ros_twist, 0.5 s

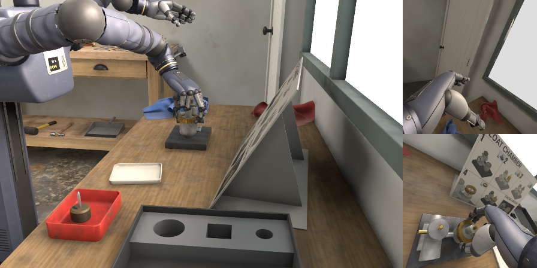R 553 -82 89, 0 0 -100, 89 -46 0, 53, tips 15 12 124, 24 80 126, 6 80 125, -10 42 57, -22 42 51. L 489 242 346, 86 -15 -50, -29 -93 -23, 96, tips 15 12 123, 21 -106 124, 4 -106 125, -13 -107 122, -28 -104 102. Base. Camera 719 -1099 396, -12 94 -33, 99 13 1

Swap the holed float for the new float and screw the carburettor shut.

right_twist: {linear: {x: 0.000, y: 0.000, z: 0.000}, angular: {x: 0.01, y: -0.01, z: -2.02}}
right_gripper: {position: 0.038}
right_thumb: {thumb_x: 0.000, thumb_y: 0.000, thumb_z: 0.000}
right_index: {index_x: 0.000, index_y: 0.002, index_z: -0.001}
right_middle: {middle_x: 0.000, middle_y: 0.003, middle_z: 0.000}
right_ring: {ring_x: 0.001, ring_y: 0.002, ring_z: -0.002}
right_little: {little_x: 0.000, little_y: 0.000, little_z: 0.000}
left_twist: {linear: {x: 0.000, y: 0.000, z: 0.000}, angular: {x: 0.00, y: 0.00, z: 0.00}}
left_gripper: {position: 0.096}
left_thumb: {thumb_x: 0.000, thumb_y: 0.000, thumb_z: 0.000}
left_index: {index_x: 0.000, index_y: 0.000, index_z: 0.000}
left_middle: {middle_x: 0.000, middle_y: 0.000, middle_z: 0.000}
left_ring: {ring_x: 0.000, ring_y: 0.000, ring_z: 0.000}
left_little: {little_x: 0.000, little_y: 0.000, little_z: 0.000}
cmd_vel: {linear: {x: 0.000, y: 0.000}, angular: {z: 0.000}}
